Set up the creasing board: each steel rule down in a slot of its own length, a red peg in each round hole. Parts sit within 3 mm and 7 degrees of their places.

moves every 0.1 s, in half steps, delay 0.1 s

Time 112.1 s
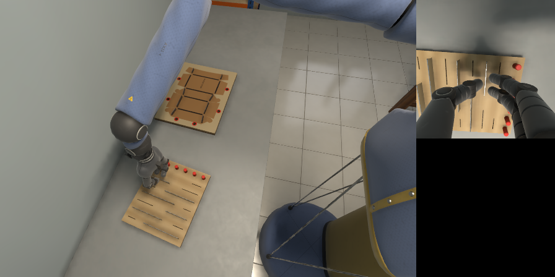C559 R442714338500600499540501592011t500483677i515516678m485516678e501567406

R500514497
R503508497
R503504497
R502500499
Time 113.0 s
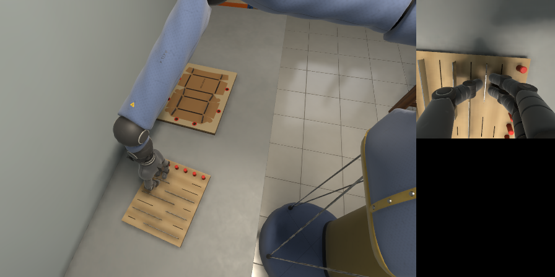C559 R441717338500600500540501592007t500485677i515515679m485514678e501569405

Rt500505500i500493499m500495500
Rt500501500i500498499m500499500
Rt500503498i500497498m500498498
Rt500506496i500495497m500495497
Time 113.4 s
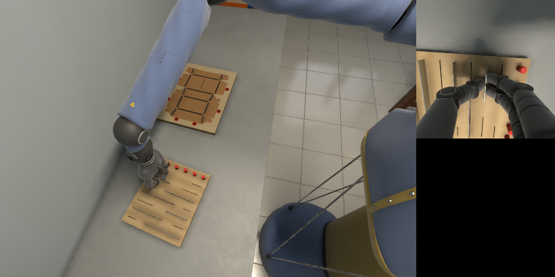C559 R441717338500600499540501592000t500488677i515511678m485510678e501569405

Rt500509496i500493497m500493497
R502496499m500494498
R503488497t500508497
R503478497
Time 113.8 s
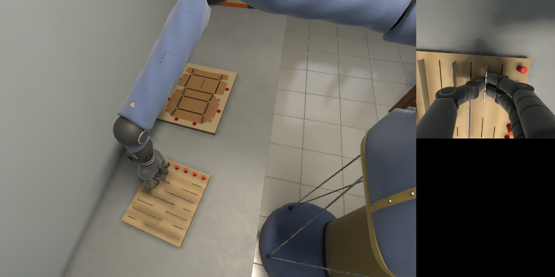C559 R441717338500600499540501592000t500490676i515510677m485510677e501569406

R502472499
R504468505
R509464514502504499500
R519468531502512499500
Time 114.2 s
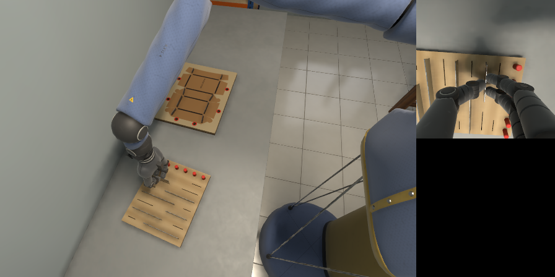C559 R442711339500600499541501591000t500490676i515510677m485510677e502564408

R530476551500520500500
R539480574500528500500
R553486597499534498500e553496588
R559492610499540498500e565496599
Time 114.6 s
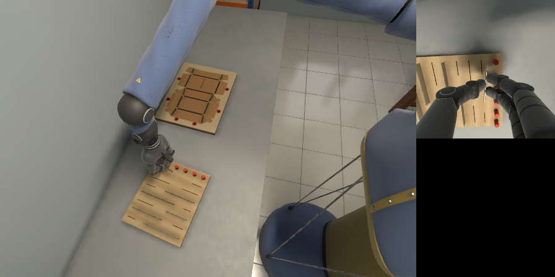C559 R449707353500600500556500583000t500490676i515510677m485510677e512562425

R561496613499542498500
R561498613499542496500
R563500615499540496500
R561496613499540498500e589504590
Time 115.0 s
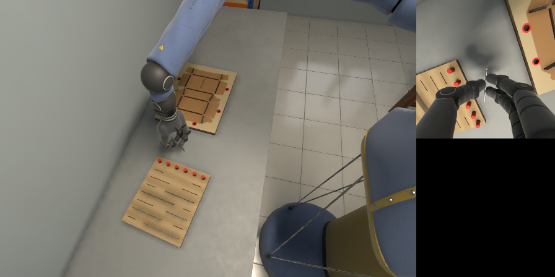C559 R463706379501600498580500561000t500490676i515510677m485510677e530562447

R561496613499542498500e592504582
R561498613499542498500e594506578
R563500615499542498500e600510572
R558494613500540500500e599504565
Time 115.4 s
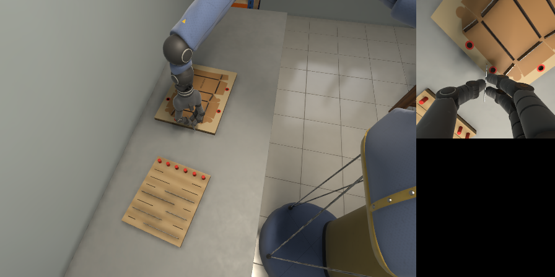C559 R477706405501600496595500532000t500490676i515510677m485510677e552562466

R564500613500540497500e600512560
R557494614499542498500e599506553
R560502614500542500500e604514549
R559504610500540500500e601516543
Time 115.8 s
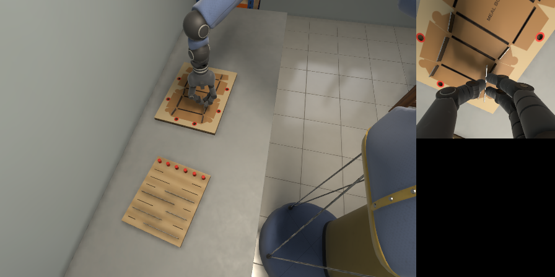C559 R490707431500600495600500500000t500490676i515510677m485510677e576564478

R554504601500536500500e592518535
R545506585500532500500e577528526
R537508566500524500500e560526518
R527508548500518500500e542518509
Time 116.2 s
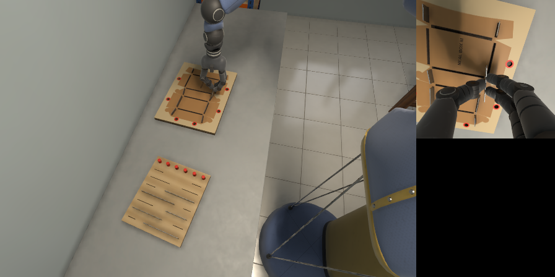C559 R502708453499600494597500474000t500490676i515510677m485510677e594569484

R516506528500512500500e522510505
R509502514502506499500
R504498505
R502496499
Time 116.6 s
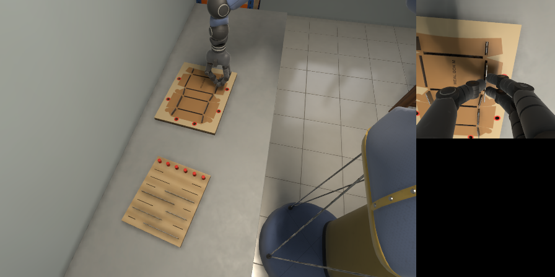C559 R505710459499600495594499467000t500490676i515510677m485510677e597570485

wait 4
R500496497
hold
hold
R502496496
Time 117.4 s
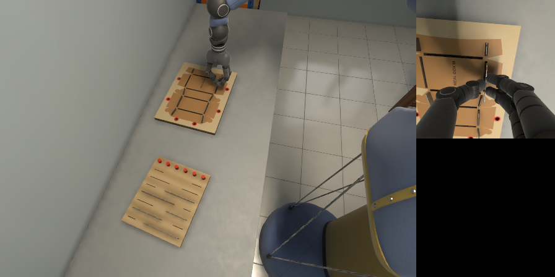C559 R505710459499600495594499467000t500490676i515510677m485510677e597570485

hold
hold
R499504498498502501500
R497512500
